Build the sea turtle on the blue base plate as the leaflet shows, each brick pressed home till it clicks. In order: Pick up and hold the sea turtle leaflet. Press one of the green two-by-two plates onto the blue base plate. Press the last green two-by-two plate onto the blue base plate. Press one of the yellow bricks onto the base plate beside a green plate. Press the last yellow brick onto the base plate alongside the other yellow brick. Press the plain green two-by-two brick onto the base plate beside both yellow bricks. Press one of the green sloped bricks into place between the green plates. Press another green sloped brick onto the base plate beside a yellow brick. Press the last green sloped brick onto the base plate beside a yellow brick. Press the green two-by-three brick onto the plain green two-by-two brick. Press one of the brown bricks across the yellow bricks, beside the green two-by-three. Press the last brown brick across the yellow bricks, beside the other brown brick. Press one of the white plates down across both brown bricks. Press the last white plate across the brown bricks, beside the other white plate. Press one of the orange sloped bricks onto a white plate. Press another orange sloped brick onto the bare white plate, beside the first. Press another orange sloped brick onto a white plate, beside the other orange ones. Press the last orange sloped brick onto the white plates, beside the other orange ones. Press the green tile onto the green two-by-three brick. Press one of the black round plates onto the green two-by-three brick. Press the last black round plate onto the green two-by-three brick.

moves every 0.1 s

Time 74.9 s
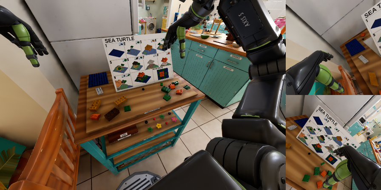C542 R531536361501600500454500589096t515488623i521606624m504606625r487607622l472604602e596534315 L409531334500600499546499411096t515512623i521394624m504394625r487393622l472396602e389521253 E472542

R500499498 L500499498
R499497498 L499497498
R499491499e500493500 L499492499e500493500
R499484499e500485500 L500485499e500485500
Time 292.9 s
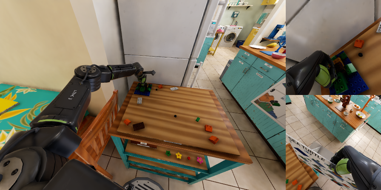C541 R658518283465591522593532517000t515539625i521553626m504553626r487551622l473551609e618518223 L499616415502600501477502403000t518460605i520450606m507456570r491460562l479460556e442552336 E524541

L498519498m500500497r500500497l500500498
L498521497m500500497r500500497l500500498
L498522497m500500497l500499498
L498522497m500500497r499499498l500499498
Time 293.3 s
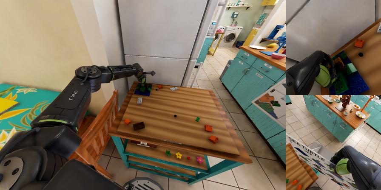C541 R658518283465591522593532517000t516539625i521553626m504553626r487550622l473551609e618518224 L499617416502600502477503403000t518460604i521450605m507456566r491460559l479460554e442553336 E524541

Ll500499498
Lm500499498r500499498l500499498
Lr500499499
L499519497m500499499
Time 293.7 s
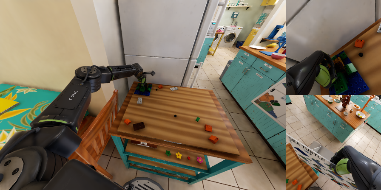C541 R658518283465591522593531517000t516539625i521553626m504553626r487550622l473551609e618518224 L499617416503600502477503403000t518460604i521450605m507456563r490459557l478458551e442553336 E524541

L499510497r500498499
L499499497
L500485498
L500474498
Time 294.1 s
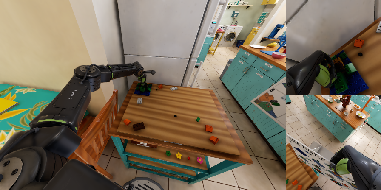C541 R658518283465591522593532517000t516539625i521553626m504553626r487550622l473551609e618517222 L499615414501600500476500403000t517460606i520450607m507455563r490457556l478458551e441551334 E524541

L499477498t501493496
Lr499500500
L498498498
hold
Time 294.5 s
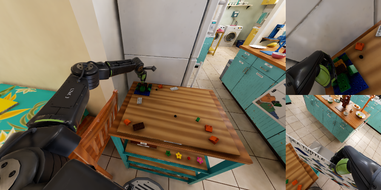C541 R658518283465591522593532517000t516539625i521553626m504553626r487550622l473551609e618518222 L499609414500600500476500403000t517460606i520450607m507455563r490457556l478458551e440548335 E524541

L499500498
L498499489500499500500t501499498i500501498m500501503r500501502l500501501
L496499477500497500500t500508501i499490500m500501506r500501504l500501503e485489497
L495499463500494500500t500514501i498484501m500502508r500502508l501503506
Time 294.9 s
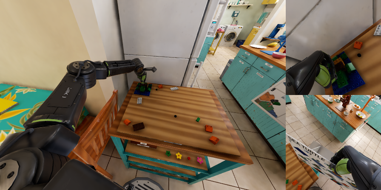C541 R658518283465591522593532517000t516539625i521553626m504553626r487550622l473551609e618518222 L499609409500600500478500402000t518462605i520448606m507456566r490458558l478459552e436546333 E524541

L495500453500492500500t500513502i498484502m500501508l501502507
L494500449500491500500t500509502i498490501m500500506
L494501449500491500500t500503500r500500502e482492494
Rt501520492i498487494m501497498r501496498 L494501449499491500500r500500502e485491494
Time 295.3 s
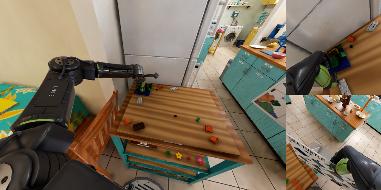C541 R658518283465591522593532517000t516539625i521553626m504553626r487550622l473551609e618518222 L497610391500600501489501401015t517475608i518432608m507457574r490460564l479461559e426541331 E524541

L495501448499491500500i500501500
L495500448499491500500
Rm500498499 L494500449499491500500
L494501449499492500500e500496499
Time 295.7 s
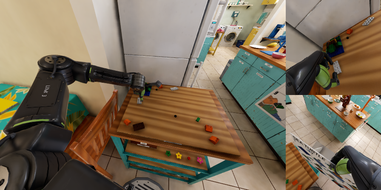C541 R658518283465591522593532517000t515540625i519553626m505552625r487549621l473551609e618518223 L495610366501600501504501400015t517475607i518432608m507457574r490460566l479461559e422540329 E524541

L494501449499492501500e504494500
Ri500485494r500499499 L495501448499491501500
L495501448499491501500
L495501449499491500500
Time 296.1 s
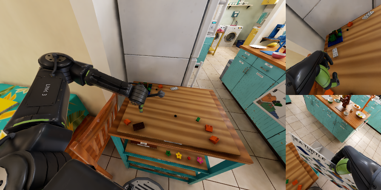C541 R658518283465591522593532517000t514540625i518553626m504553625r487550621l473551609e618517223 L493610344500600501517501401015t517475607i518432608m507457574r490460566l479461559e424538330 E524541

L494502450499491500500e521499506
L495503456499493501500
L496504465499494501500
L497507478
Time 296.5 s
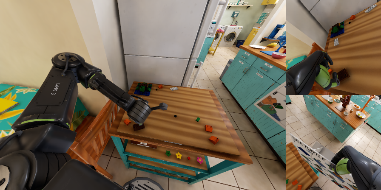C541 R658518283465591522593532517000t514540625i518553626m504553625r487550621l473551609e618518223 L491612326500600501528501404015t517475607i518432608m507457574r490460566l479461559e433539332 E524541

L498508489
hold
L499501499
hold
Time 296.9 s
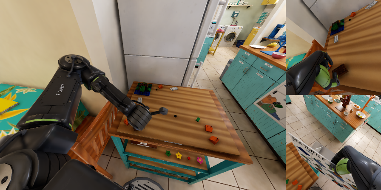C541 R658518283465591522593532517000t514540625i518553626m504553625r487550621l473551609e618518223 L491614323500600500529500404015t517475607i518432608m507457574r490460566l479461559e435541333 E524541

hold
hold
hold
L499508500
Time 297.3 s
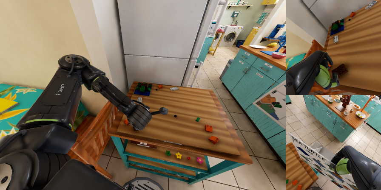C541 R658518283465591522593532517000t514540625i518553626m504553625r487550621l473551609e618518223 L491614323500600500528500404015t517475607i518432608m507457574r490460566l479461559e435541333 E524541

Rr500499500 L499516500
L499518499
L499515499
L498510499e504504501
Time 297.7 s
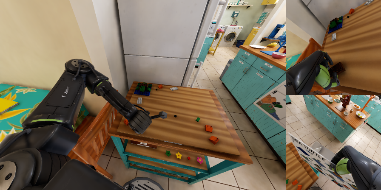C541 R658518283465591522593532517000t514540625i518553626m504553625r487550621l473551609e618518223 L491621323500600500528500404015t517475607i518432608m507457574r490460566l479461559e437546334 E524541

L498506500
hold
hold
hold
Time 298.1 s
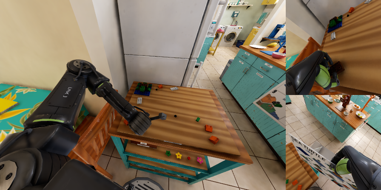C541 R658518283465591522593532517000t514540625i518553626m504553625r487550622l473551609e618517223 L491623323500600500528500404015t517475607i518432608m507457574r490460566l479461559e437546334 E524541

L499500499t500495500i500505500
hold
L499501499i500505500
Lt500498500i501505500
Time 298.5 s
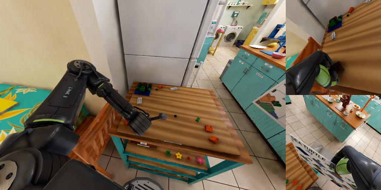C541 R658518283465591522593532517000t514540625i518553626m504553625r487550622l473551609e618517223 L491623323500600500528500404009t517471607i518437608m507457574r490460566l479461559e438546334 E524541

L498501499t500501499i500502499
Lt500499498i501504498m500500498r500500498l500499499
L499502499t500497498i501504498m500500497r500500497l501500497
Lm500500497l501499497
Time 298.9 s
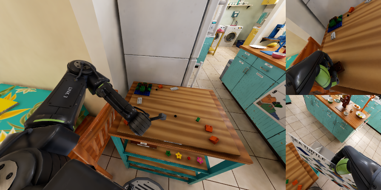C541 R658518283465591522593532517000t514540625i518553626m504553625r487550622l473551609e618517223 L491624323500600500528500404009t518471606i518437607m507457573r490460564l479461558e437546334 E524541

Lt500496499i501505499m500500497r500500497
Lt500496498m500500497r500500497l501500498
Lm500500497l500500498
Lm500500497r500500497l500500498
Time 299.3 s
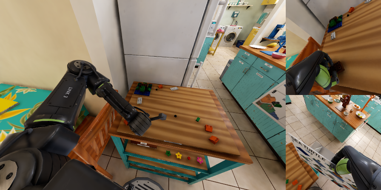C541 R658518283465591522593532517000t514540625i518553626m504553625r487550622l473551609e618518223 L491623323500600500528500404009t518471607i518437608m507457569r490460561l479460555e438546334 E524541

L499499500
L499491504m500500497r500499497l500499498
L500482510
L502478525500503500500t500496498i501506497m500500497r500499498l500499498
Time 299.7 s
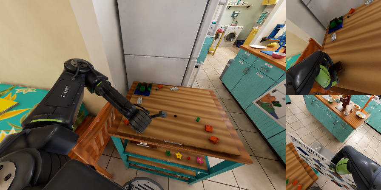C541 R658518283465591522593532517000t514540625i518553626m504553625r487550622l473551609e618517223 L491621325500600500528500404008t518470606i518437608m507457566r490459558l478460553e435544333 E524541

L505480540500507500500m500499498r500499498e478483493
L506482548500508500500l500499499e478486493
L506483549501508500500m500499499r500499499e483491494
L506484549501508499500e487495495
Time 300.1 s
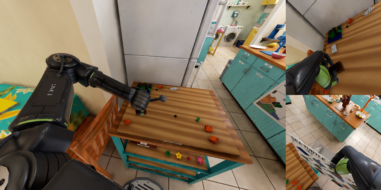C541 R658518283465591522593532517000t514540625i518553626m504553625r487550622l473551609e618518223 L494613342500600499519500402008t518470606i518437608m507456563r490458556l478459551e427539331 E524541

Rt503520492m500499500r501498499 L506485549501508499500e492494496
L505485550501508500500
L505486549500508500500
L505488550500507499500
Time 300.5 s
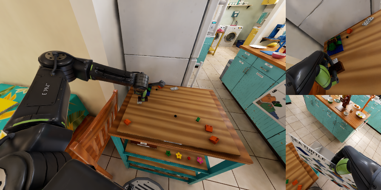C541 R658518283465591522593532517000t514540625i518553626m504553626r487550622l473551609e618517223 L497606366500600499506499400008t518470607i518437608m507455563r490458556l478458551e425537329 E524541

L504491551501507499500e508502503
L503495551501508500500e511503504
L502498550501508500500e515507506
L502500551501508499500e518510507
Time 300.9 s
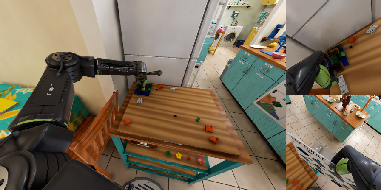C541 R658518283465591522593532517000t514540625i518553626m504553626r487550621l473551609e618518222 L499604389500600500495500400008t518470606i518437608m507455563r490458556l478458551e429538331 E524541

L502502551501508499500e522512507
L502502551501508499500e528515508
L501503550500508500500
L501503543500506500500
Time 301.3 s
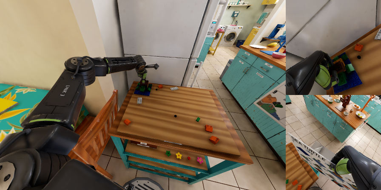C541 R658518283465591522593532517000t514540625i518553626m504553626r487550621l473551609e618517222 L500604411500600499483499401008t518470606i518437608m507455563r490458556l478458551e440544334 E524541

L501505534501505500500
L501508520
L500510508
hold
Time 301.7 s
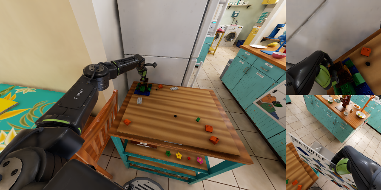C541 R658518283465591522593532517000t514540625i518553626m504553626r487550621l473551609e618517222 L501607421500600500478500402008t518470606i518437608m507455563r490458556l478458551e451551335 E524541

hold
L499500498
hold
hold
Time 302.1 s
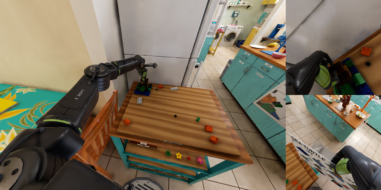C541 R658518283465591522593532517000t514540625i518553626m504553626r487550621l473551609e618517222 L501608422500600500479500402008t518470606i518437608m507455563r490458556l478458551e451551335 E524541

Rm500498499r500499499
hold
L500499498
hold
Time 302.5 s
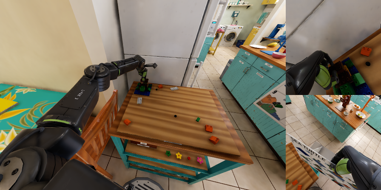C541 R658518283465591522593532517000t514540625i518553626m504553626r487551621l473551609e618517222 L501608421500600500479500402008t518470606i518437608m507455563r490458556l478458551e451551335 E524541

L499499499
hold
hold
L497502499503498499500
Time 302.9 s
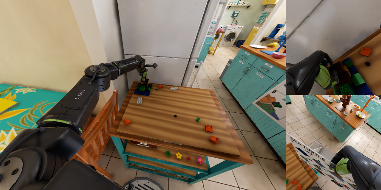C541 R658518283465591522593532517000t514540625i518553626m504553626r487551621l473551609e618517222 L501608421500600500479500402008t518470606i518437608m507455563r490458556l478458551e451551335 E524541

L496506499505496498500
L497511499
L498514499501499499500
L499511499t500497499i501507497r500499500
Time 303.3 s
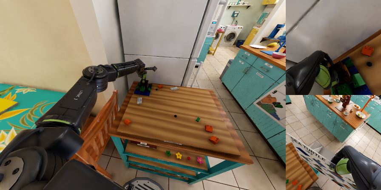C541 R658518283465591522593532517000t514540625i518553626m504553626r487551621l473551609e618517222 L501612422502600505482505402008t518470606i518437608m507455563r490458556l478458551e449553335 E524541

L499506498
L499503498
L498501498
hold
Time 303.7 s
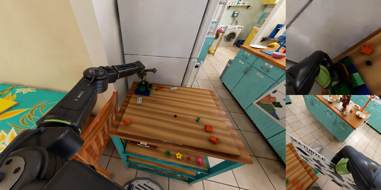C541 R658518283465591522593532517000t514540625i518553626m504553626r487551621l473551609e618517222 L501615421502600505482505402009t518471607i518438608m507455563r490457556l478458551e448554335 E524541

L498500499
hold
hold
L499500499
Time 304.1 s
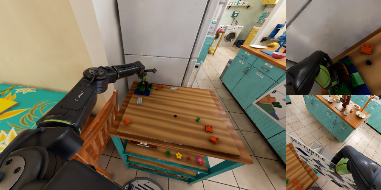C541 R658518283465591522593532517000t514540625i518553626m504553626r487551621l473551609e618517222 L501616421502600505482505402009t518471607i518438608m507455563r490457556l478458551e448554335 E524541

L499501499
hold
Rt504520492r500499500
hold
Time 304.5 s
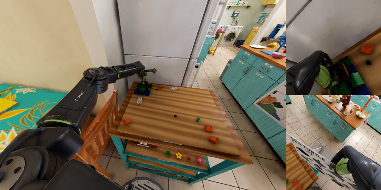C541 R658518283465591522593532517000t514540625i518553626m504553626r487551621l473551609e618517222 L501616422502600505482505402009t518470607i518438608m507455563r490457556l478458551e448554335 E524541

hold
L498499499t500498499i501503498
L498498499t500500501i500501500
L498495499t500503500i500498500
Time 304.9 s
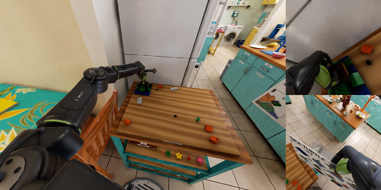C541 R658518283465591522593532517000t514540625i518553626m504553626r487551622l473551609e618517222 L501616421502600505482505402009t518470607i518438608m507455563r490457556l478458551e448554335 E524541

L498493499t499505501i499496500
L499493499500500499500t499504500i499495500
Lt499502499i499495499m500501505r500500503l500500502
Lt500500499m500501506r500501504l501502505
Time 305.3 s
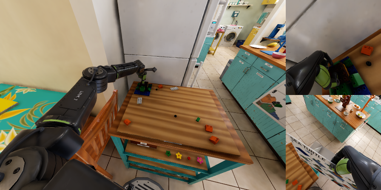C541 R658518283465591522593532517000t514540625i518553626m504553626r487551622l473551609e618517222 L501614421503600505482505402015t517475607i517433608m507456564r490457557l478458552e448553335 E524541

Lm500500506r500504505l500501503
Lt501495499i501505500m500500507r500502507l501502506
L499500499498500502500
L499500498495500503500t500496500
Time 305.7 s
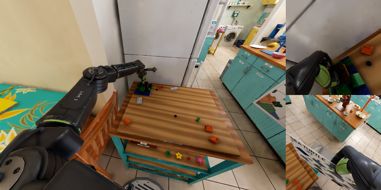C541 R658518283465591522593532517000t514540625i518553626m504553626r487551622l473551609e618517222 L501614421501600503482504402010t518471606i518435608m507456573r490460565l479461558e449554335 E524541

L500499498i501505500
Lt500499500i500505500
Lt500498500i500505500
Lt500497500i500505500
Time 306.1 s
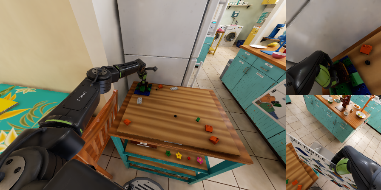C541 R658518283465591522593532517000t514540625i518553626m504553626r487551622l473551609e618517222 L501614421500600500482500402005t518469606i518441608m507456574r490459566l479461559e452554335 E524541

Lt500496500i501505500
Lt500496500i501505500
Lt500496500i501505500
hold
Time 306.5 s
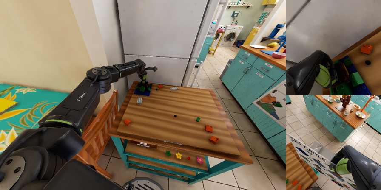C541 R658518283465591522593532517000t514540625i518553626m504553626r487551622l473551609e618517222 L501614421500600500482500402000t518464607i519447608m507456574r490459566l479461559e452554335 E524541

Lt500497500
Lt500497500
Lt500496500
Lt500495500
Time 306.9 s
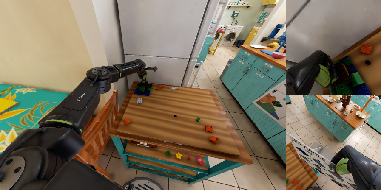C541 R658518283465591522593532517000t514540625i518553626m504553626r487551622l473551609e618517222 L501614421500600500482500402000t518461607i520448608m507456574r490459566l479461559e452554335 E524541

Lt500498499i500502499
Lt500498498i500503498m500500498r500500498l500500498
Lm500500497r500500497
Rm500497498 Lm500500497l500500497
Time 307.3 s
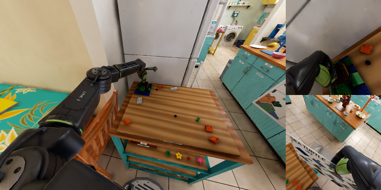C541 R658518283465591522593532517000t514540625i518553626m504553626r487551622l473551609e618517222 L501614421500600500482500402000t517460607i519449608m507456572r490459564l479461558e452554335 E524541

L498500499m500500497r500500497l500499498
L498503499m500500497r500499498l500499498
L498505499
L499506499
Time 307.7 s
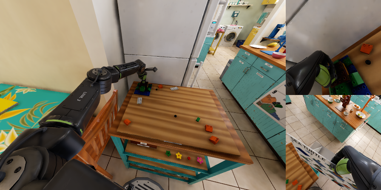C541 R658518283465591522593532517000t514540625i518553626m504553625r487551622l473551609e618517222 L501615421500600500482500402000t517460606i519449607m507456569r490459561l478460555e452555335 E524541

L499507498
L499510498t501495497i501505498
L498512498t501492496i501507497m500500498r499500498l500499498
L498515497m500500497r499500497
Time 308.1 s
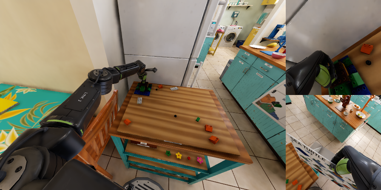C541 R658518283465591522593532517000t514540625i518553626m504553625r487551622l473551609e618517223 L501616422501600501482501402000t517460605i520449606m507456568r490459561l478460555e453556335 E524541

L498517497i501507497l501499498
L498519497m500500497r500499497l500499498
L498520497
L499521497m500499498l500500498
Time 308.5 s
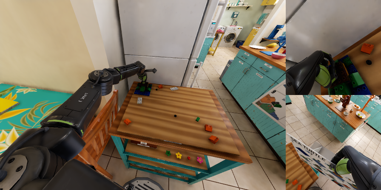C541 R658518283465591522593531517000t514540625i518553626m504553625r487551622l473551609e618517224 L501617423501600502482502402000t518460604i522450605m507456564r490458557l478458552e453557336 E524541

Lr500499499
L499521497
hold
hold
